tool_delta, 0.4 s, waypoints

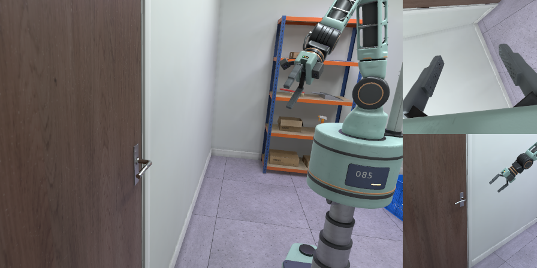R 253 110 808, -51 69 -51, 35 71 61, 80. Camera 1416, 2 28 96, 100 -6 0

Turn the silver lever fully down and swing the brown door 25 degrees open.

R600576577470523536500
